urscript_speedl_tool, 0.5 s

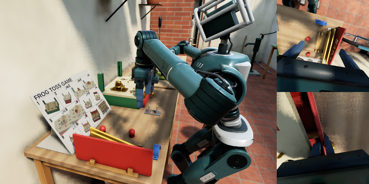R 95 513 1182, 0 100 0, 96 0 -27, 15. L 25 282 591, -1 100 0, -28 -1 -96, 110. Base. Camera 563, 0 40 91, 100 -1 0

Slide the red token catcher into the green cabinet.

speedl(in_tool([-0.001, 0.001, -0.028, 0.00, 0.00, 0.00]), a=5) # right
rq_move(207) # right
speedl(in_tool([0.000, 0.000, 0.000, 0.00, 0.00, 0.00]), a=5) # left
rq_move(0) # left
set_base([0.000, 0.000, 0.000])
